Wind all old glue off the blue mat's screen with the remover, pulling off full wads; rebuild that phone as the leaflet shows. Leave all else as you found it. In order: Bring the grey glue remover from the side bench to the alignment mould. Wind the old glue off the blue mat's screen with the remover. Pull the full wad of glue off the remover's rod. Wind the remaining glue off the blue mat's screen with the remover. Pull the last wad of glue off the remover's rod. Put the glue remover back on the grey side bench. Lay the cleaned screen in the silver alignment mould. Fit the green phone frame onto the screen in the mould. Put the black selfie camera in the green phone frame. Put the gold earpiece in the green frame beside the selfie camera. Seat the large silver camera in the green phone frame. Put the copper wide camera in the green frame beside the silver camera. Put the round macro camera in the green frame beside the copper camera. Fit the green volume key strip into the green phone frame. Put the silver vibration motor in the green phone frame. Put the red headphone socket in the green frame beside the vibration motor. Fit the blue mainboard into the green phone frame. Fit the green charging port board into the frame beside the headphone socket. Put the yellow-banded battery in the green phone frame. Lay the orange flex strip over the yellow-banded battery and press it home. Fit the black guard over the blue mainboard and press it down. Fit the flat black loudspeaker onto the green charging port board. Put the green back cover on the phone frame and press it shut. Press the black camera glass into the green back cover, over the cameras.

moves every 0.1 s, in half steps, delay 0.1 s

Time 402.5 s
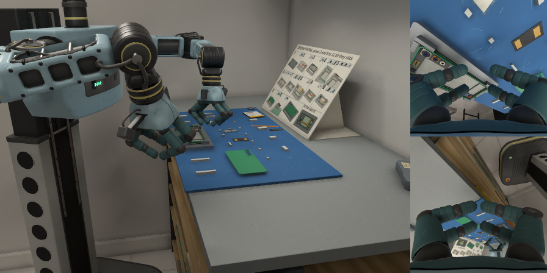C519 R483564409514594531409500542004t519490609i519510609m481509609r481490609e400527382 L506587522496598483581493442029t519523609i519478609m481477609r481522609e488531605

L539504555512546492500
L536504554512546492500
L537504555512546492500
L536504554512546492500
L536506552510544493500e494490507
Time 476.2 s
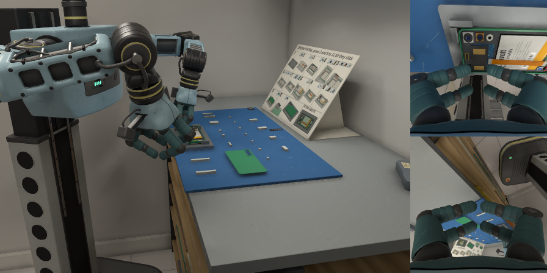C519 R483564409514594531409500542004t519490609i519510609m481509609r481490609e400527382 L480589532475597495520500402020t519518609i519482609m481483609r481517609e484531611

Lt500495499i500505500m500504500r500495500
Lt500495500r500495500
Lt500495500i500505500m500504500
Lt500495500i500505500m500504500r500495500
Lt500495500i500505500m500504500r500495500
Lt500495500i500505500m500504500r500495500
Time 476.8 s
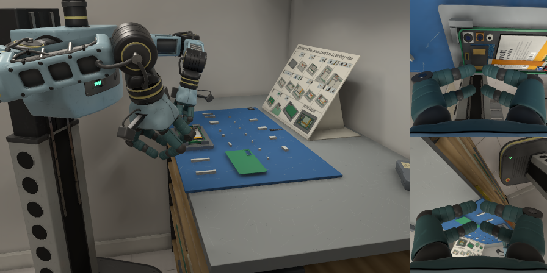C519 R483564409514594531409500542004t519490609i519510609m481509609r481490609e400527382 L480589532475597495520500402006t519511609i519489609m481488608r481511609e484531611

Lt500495500i500505500m500504500r500495500
Lt500495500i500505500m500504500r500496500
Lt500497500m500504500
Lt500499499i500502498m500502499r500498499
Lt500498498i500504497m500503498r500497498
hold
L498500501
L496504500500500496500i500503498
L493510499502500490500
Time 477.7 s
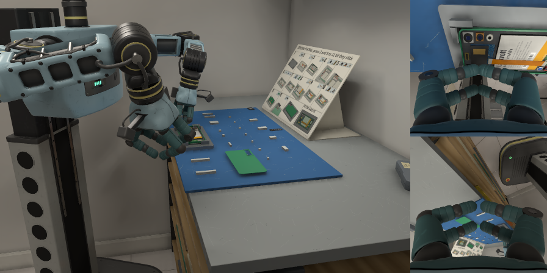C519 R483564409514594531409500542004t519490609i519510609m481509609r481490609e400527382 L480589532475597495520500402000t519506609i519494609m481493609r481506609e484531610

L493516499502502490500
L496520500i500502498
L498518501
L498516501499500498500t500499498m500502498
L498514501
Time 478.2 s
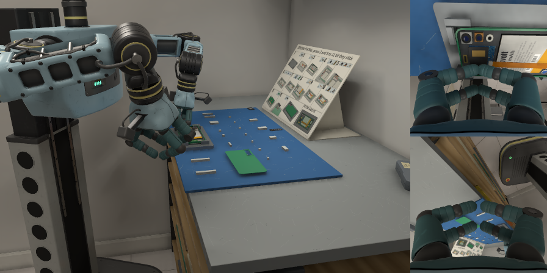C519 R483564409514594531409500542004t519490609i519510609m481509609r481490609e400527382 L479592532479598496520500402000t519506609i519493609m481493609r481506609e485532610

L498514501t500498499i500504498m500503498r500496498
L498514501t500496498i500506497m500506496r500493495
L499516503t500495498i500508496m500508495r500492494
L499516503
L499516503
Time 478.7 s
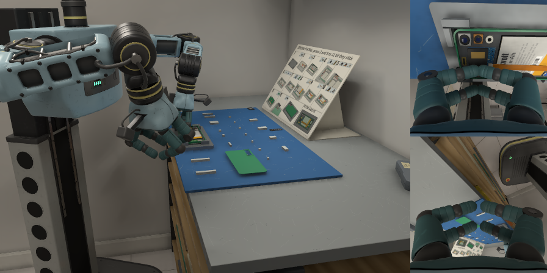C519 R483564409515594531409500542004t519490609i519510609m481509609r481490609e400527382 L479593531481598496520500402000t519505607i519494607m481493609r481505609e485532610

Lt500495499
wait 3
L498508505
L498504505
L498498505
L498490505
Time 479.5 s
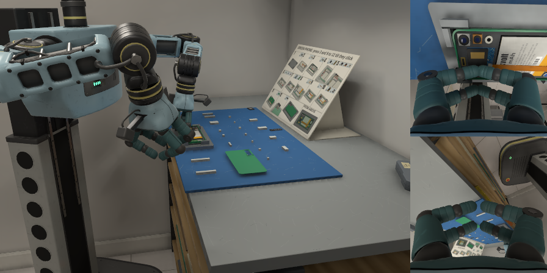C519 R483564409515594531409500542004t519490609i519510609m481509609r481490609e400527382 L479593531481598496520500402000t519505607i519494606m481494609r481505609e485532610

L497478504e501482502
L497464504e501480497
L496454502i500508495
L498456501
L498468501
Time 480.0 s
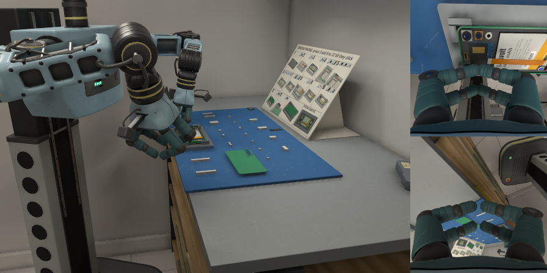C519 R483564410514594531409500542004t519490609i519510609m481509609r481490609e400527382 L479589532480598496520500402000t519505609i519494609m481494609r481505609e485530610

hold
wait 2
Lt500498499i500504498m500503498r500497498
Lt500500499i500502499m500501499r500499499
L506500513t500502499i500500499m500499499r500501499
L520502528502498499500t500508500i500493500m500493500r500508500
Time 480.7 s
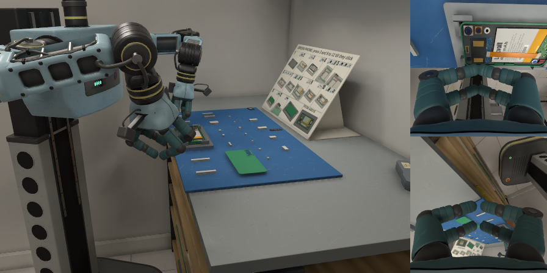C519 R483564409514594531409500542004t519490609i519510609m481509609r481490609e400526382 L479585532480598496520500402000t519506609i519494609m481493609r481505609e485528610

L539502555501498497500t500514500i500486500m500486500r500515500
L557504579501496497500t500515500i500484500m500486500r500516500
L573504598500496496500i500489500m500490500r500511500
L581506610502496495500t500504500
L586506616502496495500
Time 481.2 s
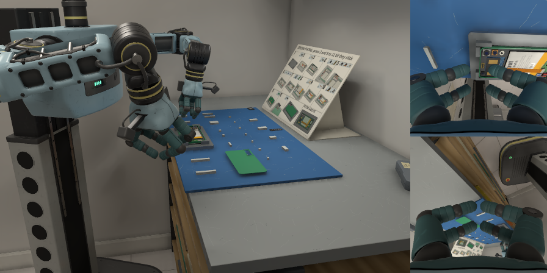C519 R483564409514594531409500542004t519490609i519510609m481509609r481490609e400526382 L488585542481598495522500402027t519522609i519479609m481479609r481521609e477528618

L587506618504496494500
L587504618504496494500t500499500i500501500m500501500r500499500
L587504618504496494500m500501500r500499500
L587504618504496494500
L587506618503496492500
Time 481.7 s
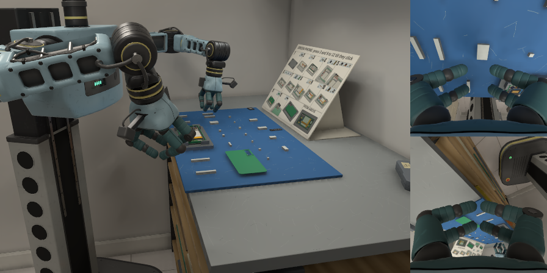C519 R483564410514594531409500542004t519490609i519510609m481509609r481490609e400526382 L506586566484599496524500403029t519522609i519478609m481478609r481522609e465528626

L587506618503496492500
L586504616503496492500
L588504616504496494500
L588504616504496494500
L587506614504496494500
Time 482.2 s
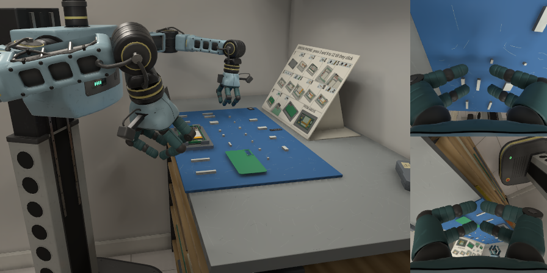C519 R483564410515594531409500542004t519490609i519510609m481509609r481490609e400526382 L524587589488599496527500404028t519522609i519478609m481478609r481522609e463528627

L583506609503496492500e535498481
L571510595e535498481
L554516572502496495500
L534518548
L517512523503498496500
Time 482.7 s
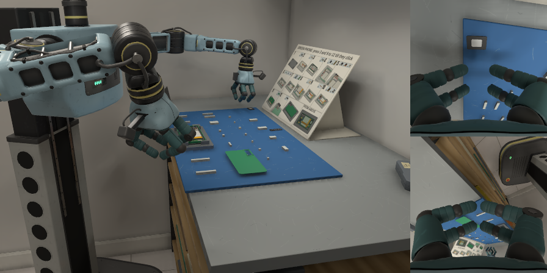C519 R483564410514594531409500542004t519490609i519510609m481509609r481490609e400526382 L540590610490599496530499405028t519522609i519478609m481478609r481522609e470528623

hold
hold
hold
hold
hold
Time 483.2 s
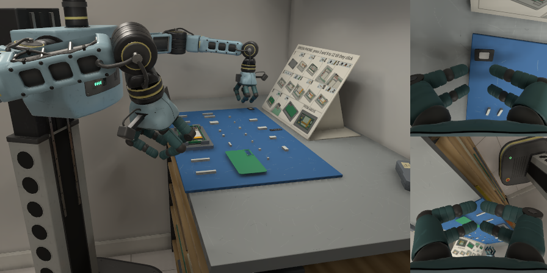C519 R483564410514594531409500542004t519490609i519510609m481509609r481490609e400527382 L543591613492600497531500405028t519522609i519478609m481478609r481522609e471528622

L499498498
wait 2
L504510494500504500500
L508522489
L508532489500506500500
L506532493
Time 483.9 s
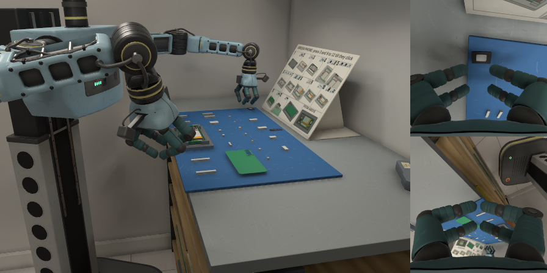C519 R483564410514594531409500542004t519490609i519510609m481509609r481490609e400527382 L544593612492600497529500404028t519522609i519478609m481478609r481522609e472529621

L503528496
L499520498
L500512500
hold
hold
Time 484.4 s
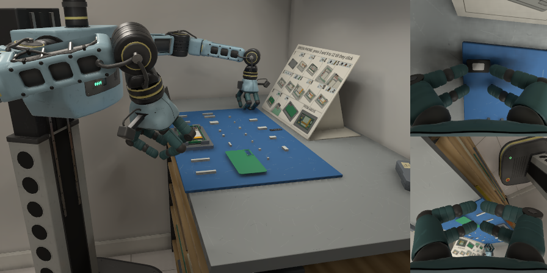C519 R483564410514594531409500542004t519490609i519510609m481509609r481490609e400527382 L545598611492600497528500404028t519522609i519478609m481478609r481522609e474530620

L497500499
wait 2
Lt500495500i500505500m500505500r500495500
hold
Lt500495500i500505500m500505500r500495500
Li500505500m500505500r500495500
L498500501t500500499i500501500m500505500r500495500
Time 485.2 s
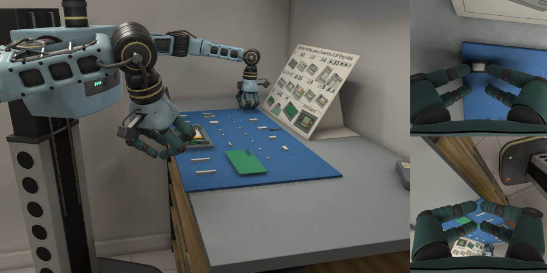C519 R483564410514594531409500542004t519490609i519510609m481509609r481490609e400527382 L545598611492600497528500404021t519518609i519481609m481482609r481518609e474530620

Lt500500499i500500499m500505500r500495500
Lm500505500r500495500
Lm500505500r500495500
Lm500505500r500495500
Lm500505500r500495500
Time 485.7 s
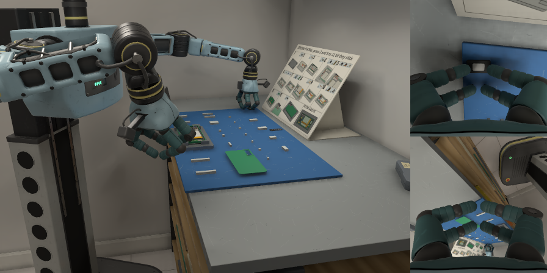C519 R483564410514594531409500542004t519490609i519510609m481509609r481490609e400527382 L545598611492600497528500404021t519519609i519481609m481490609r481510609e474530620

Lm500505500r500495500
Lt500499500i500502499m500501499r500499499
Lt500497499i500505498m500502497r500497497
Lt500495498i500507496m500504495r500495495
hold
Lt500495497i500508496m500505497
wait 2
L498492501
L498484501
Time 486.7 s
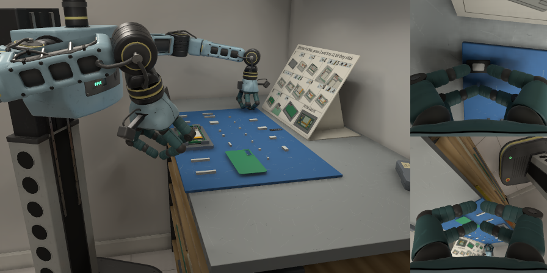C519 R483564410514594531409500542004t519490609i519510609m481509609r481490609e400527382 L545598611492600497528500404021t519518609i519481609m481494608r481506608e474530620

L498470501
L497458499
L497450499
L497452499
L498466501
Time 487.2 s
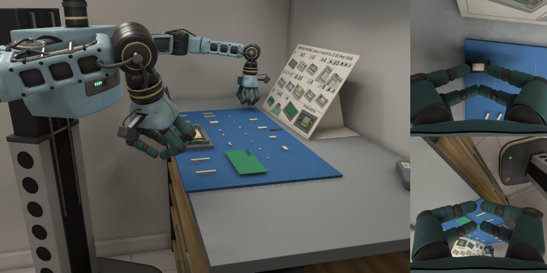C519 R483564410514594531409500542004t519490609i519510609m481509609r481490609e400527382 L544592611492600497528500404021t519518609i519481609m481494608r481506608e473529621

hold
hold
hold
hold
L490498478500492500500
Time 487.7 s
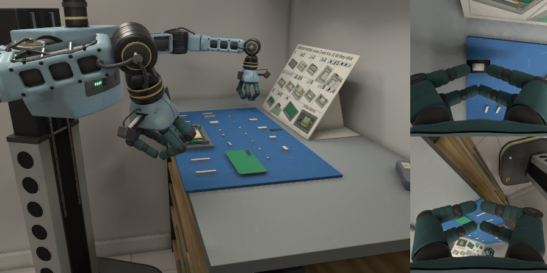C519 R483564410514594531409500542004t519490609i519510609m481509609r481490609e400527382 L545588611492600497528500404021t519518609i519481609m481494608r481506608e473528621

L480498457500484500500
L467498425500472500500
L457498403500464500500
L449498387498456501500
L446498375498452501500
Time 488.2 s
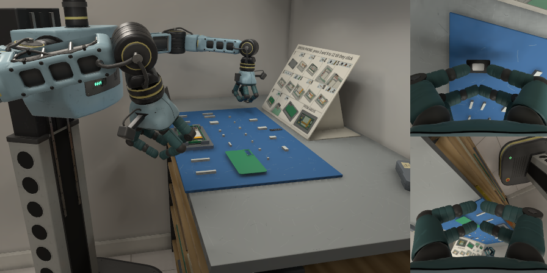C519 R483564410514594531409500542004t519490609i519510609m481509609r481490609e400527382 L540588599493600497542500409021t519518609i519481609m481494608r481506608e471528623

L444498372498450501500
L443498370498450501500
L443498370498450501500e517496490
L443498370496450502500e523494487
L443498370496450502500
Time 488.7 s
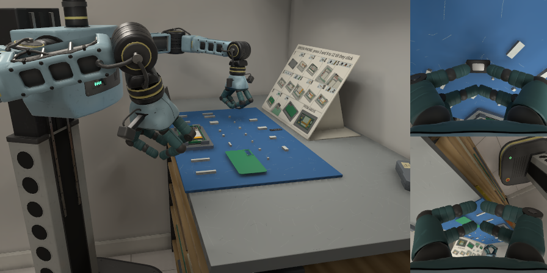C519 R483564410514594531409500542004t519490609i519510609m481509609r481490609e400527382 L529588574495600495571500429021t519518609i519481609m481494608r481506608e470528623

L443498370496450502500
L443498370498450501500
L443498370498450501500
L443498370498450501500
L443498370498450501500
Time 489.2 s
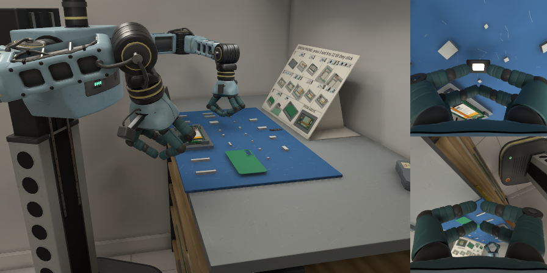C519 R483564410514594531409500542004t519490609i519510609m481509609r481490609e400527382 L517588547497600493591500458021t519518609i519481609m481494608r481506608e478528617

L441498371498450501500e563502428
L441498371498450501500e565496418
Re503504501 L443498370496450502500e563498408
L444498372498450501500
L446500377498452501500
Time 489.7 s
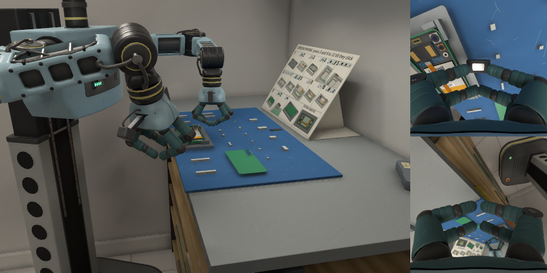C519 R483564409514594531409500542004t519490609i519510609m481509609r481490609e400527382 L506588521500600492600500493021t519518609i519481609m481494608r481506608e490528602

L449506387498456501500
L460518415498466501500
L474528444497478499500
L487524473
hold
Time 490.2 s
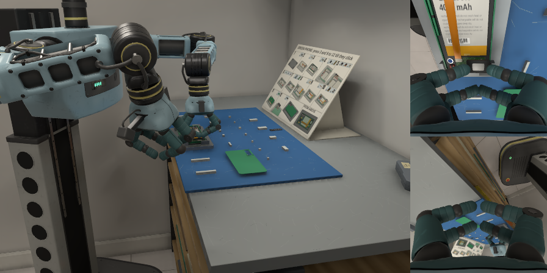C519 R483564409514594531409500542004t519490609i519510609m481509609r481490609e400527382 L498591501502600492598500518021t519518609i519481609m481494608r481506608e499530583

hold
L498502501
hold
hold
hold
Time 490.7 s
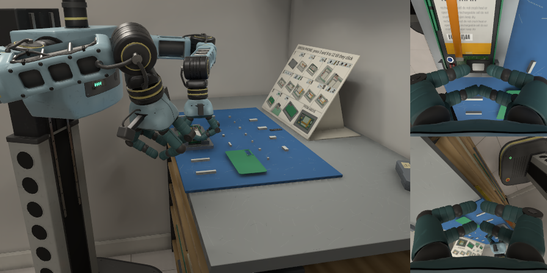C519 R483564409514594531409500542004t519490609i519510609m481509609r481490609e400527382 L497592500502600491598500519021t519518609i519481609m481494608r481506608e499531582

hold
L498498505
L499498507
hold
Lt500496498i500509494m500504497
hold
L498500501
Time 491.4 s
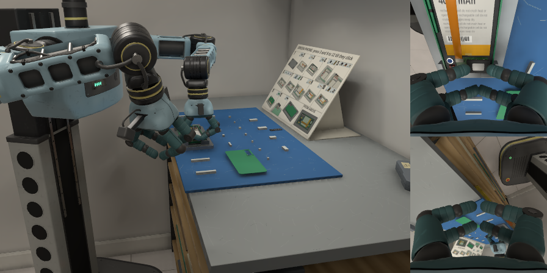C519 R483564409514594531409500542004t519490609i519510609m481509609r481490609e400527382 L498592501502600491598500519021t519518609i519481609m481494608r481506608e499531582

hold
L496500502
L496500502500498500500
L495500503
hold
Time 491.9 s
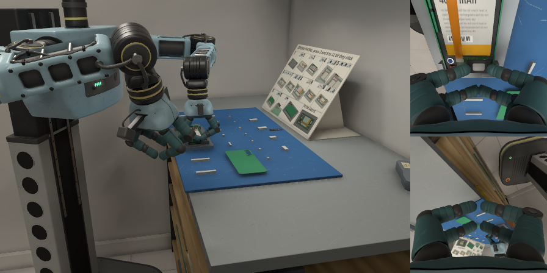C519 R483564409514594531409500542004t519490609i519510609m481509609r481490609e400527382 L497592501502600491598500519021t519519609i519481609m481494608r481506608e499531582

L496500502
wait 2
L499502503
L499506503501502502500
L497508504
L496510502
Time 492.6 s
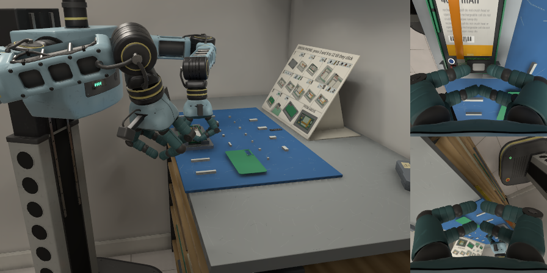C519 R483564409514594531409500542004t519490609i519510609m481509609r481490609e400527382 L497593501502600491598500519021t519519609i519481609m481494608r481506608e499532582

L498510501t500495497i500508496
L498512501
L499516503
L499518503
L499518503
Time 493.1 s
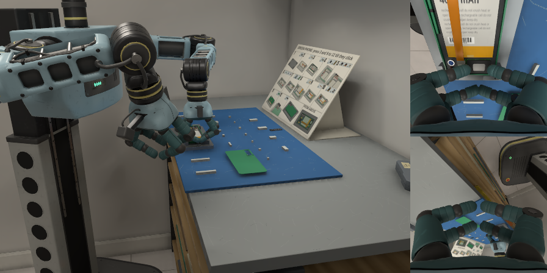C519 R483564409515594531409500542004t519490609i519510609m481509609r481490609e400527382 L497594501501600492598500519021t519519608i519482608m481494608r481506608e499532581

L499518503
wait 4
L499510503
L499504503
L499500503
L497494504
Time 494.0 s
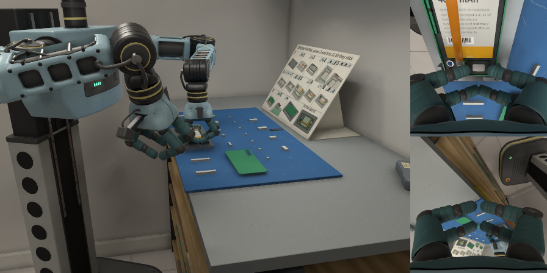C519 R483564409514594531409500542004t519490609i519510609m481509609r481490609e400527382 L497594501501600493598500519021t519519607i519481607m481494608r481506608e499532581

hold
hold
hold
hold
L499498503
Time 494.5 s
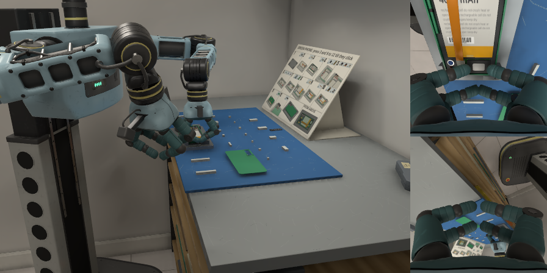C519 R483564409514594531409500542004t519490609i519510609m481509609r481490609e400527382 L497594501501600492598500519021t519519609i519481609m481494608r481506608e499532582

Lt500497499i500504498m500502499r500498499
Lt500500499i500500499m500499500r500499500
Lt500502500i500498500m500498500r500502500
Lt500505500i500495500m500496500r500504500
Lm500489500r500512500
Lt500501500i500499500m500488500r500513500
Lt500499500m500490500
Lm500495500r500505500
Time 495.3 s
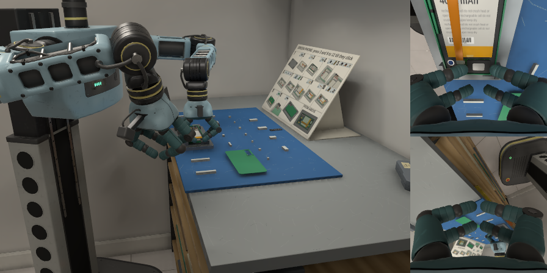C519 R483564409514594531409500542004t519490609i519510609m481509609r481490609e400527382 L497593501501600492598500519028t519522609i519478609m481483608r481517609e499532582

Lm500498501
Lm500499501
L498494501
L498486501i500499500
L498474501
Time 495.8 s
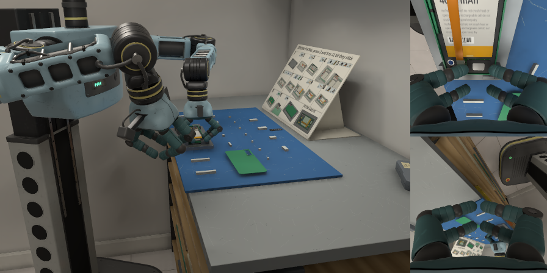C519 R483564409514594531409500542004t519490609i519510609m481509609r481490609e400527382 L497593501501600492598500519026t519521609i519479609m481479609r481520609e499532582

L499462503i500501500
L497462504i500501500
hold
hold
hold
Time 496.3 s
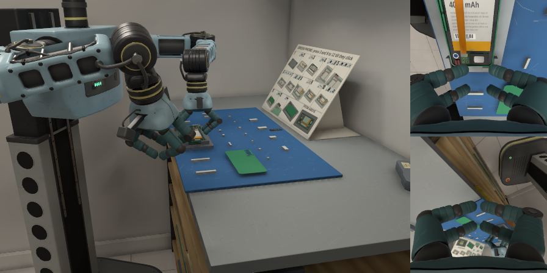C519 R483564409514594531409500542004t519490609i519510609m481509609r481490609e400527382 L497587501501600492598500519026t519521609i519479609m481479609r481520609e499530582

hold
Lt500500501i500500501r500501501
Lt500505507i500495507m500495507r500506507
Lt500518518i500481518m500481518r500520518
Lt500532521i500465521m500465521r500535521
Lt500536514i500465515m500465515r500534515
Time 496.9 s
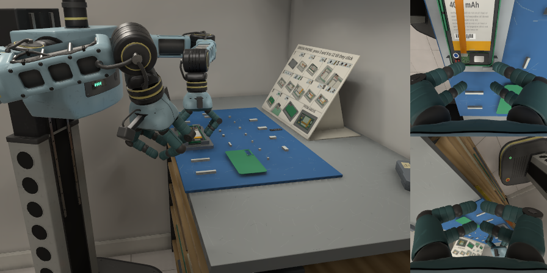C519 R483564409514594531409500542004t519490609i519510609m481509609r481490609e400527382 L497587501501600492598500519049t519533623i519468622m481468622r481532621e499530582

Lt500523504i500472505m500472505r500527505
Lt500513499
Lt500505499
Li500498500r500503500
L502498499t500495500i500506500m500506500r500493500
L516494488t500487500i500512500m500512500r500487500
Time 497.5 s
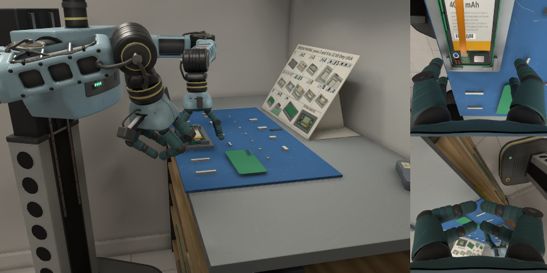C519 R483564409514594531409500542004t519490609i519510609m481509609r481490609e400527382 L497587501501600492598500519112t519566631i519434631m481434631r481566631e499530582

L536488472502498499500t500488500i500512500m500512500r500488500
L559480452504498500500t500488500i500511500m500511500r500488500
L579474434506498499500t500488500i500511500m500511500r500488500
L593468421507498501500t500488500i500511500m500511500r500488500
L599466415506498499500t500490500i500511500m500511500r500489500
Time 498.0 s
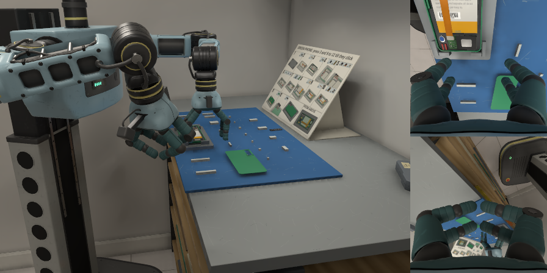C519 R483564409514594531409500542004t519490609i519510609m481509609r481490609e400527382 L505584494501600494598500520082t519548631i519450631m481450631r481549631e501528574

L598468418506498499500t500495500i500509500m500504500r500495500
L592472423505498497500t500497500i500504500m500504500r500496500
L575484438504498498500i500501500m500501500r500498500
L554498455t500494499i500508499m500510499r500490499
L531504477501500497500t500499500i500502500m500503500r500499500
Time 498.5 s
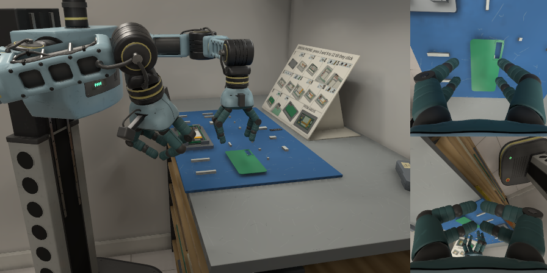C519 R483564409514594531409500542004t519490609i519510609m481509609r481490609e400527382 L524579478499600499598501521062t519538631i519460631m481459631r481539631e499525551

L515504491t500501500
hold
Li500499500
hold
hold
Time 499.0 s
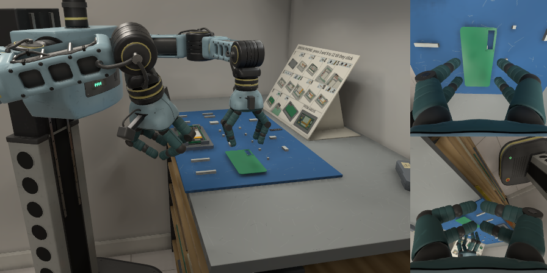C519 R483564409514594531409500542004t519490609i519510609m481509609r481490609e400527382 L528580474500600500598500521058t519537631i519463631m481462631r481537631e498526545

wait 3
L497512499
L497528495
L497542493
L497548493500502500500
L497546495
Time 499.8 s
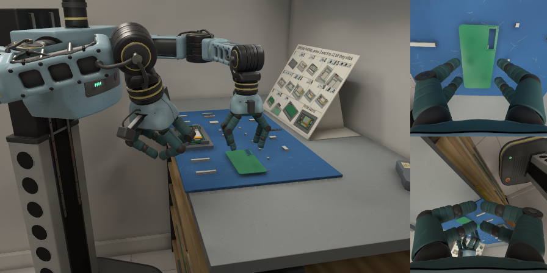C519 R483564409514594531409500542004t519490609i519510609m481509609r481490609e400527382 L528583473500600500598500521059t519537631i519463631m481462631r481537631e498527544

L498540496
L497532499
L498524501
L496516502
L497508504
